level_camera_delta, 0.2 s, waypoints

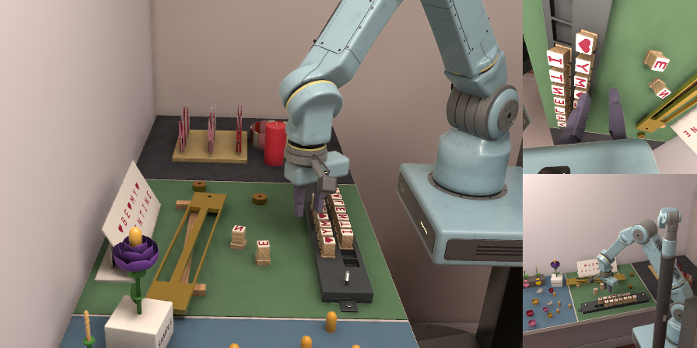R 86 462 890, 0 100 0, -87 0 -50, 28. Camera 540, 2 41 91, 100 -4 0

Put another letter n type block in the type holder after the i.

R447501493500457500500
